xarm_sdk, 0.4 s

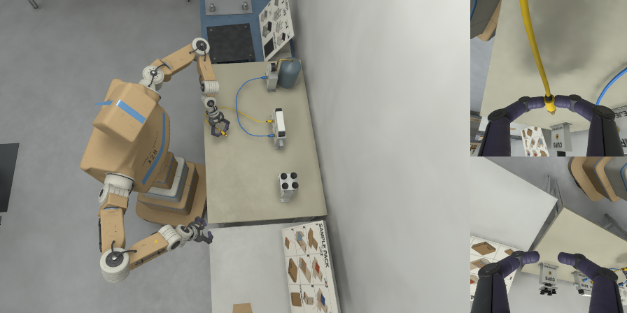R 399 -309 194, 34 29 -89, -65 76 0, 26, tips 0 -21 130, 0 21 131. L 354 229 61, 36 -34 -87, 61 79 -6, 10, tips 0 15 129, 0 -11 128. Base. Camera 536 -451 1642, -5 33 -94, 98 19 1
right.set_servo_cartesian([398.8, -309.3, 193.7, -179.9, 26.7, -139.8])
right.set_gripper_position(174)
right.move_thumb(0.0, -21.4, 130.4)
right.move_index(0.0, 21.0, 130.7)
left.set_servo_cartesian([354.2, 229.2, 60.9, -176.1, 29.7, 144.5])
left.set_gripper_position(66)
left.move_thumb(0.0, 15.1, 128.8)
left.move_index(0.0, -11.4, 128.0)
base.move(0.0, 0.0, 0.0)

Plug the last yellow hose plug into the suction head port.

right.set_servo_cartesian([398.8, -309.3, 193.7, -180.0, 26.7, -139.8])
right.set_gripper_position(171)
right.move_thumb(0.0, -21.7, 129.7)
right.move_index(0.0, 20.8, 131.0)
left.set_servo_cartesian([357.0, 228.8, 61.0, -176.1, 29.7, 146.1])
left.set_gripper_position(0)
left.move_thumb(0.0, 6.7, 123.9)
left.move_index(0.0, -1.5, 124.3)
base.move(0.1, 0.0, 0.0)
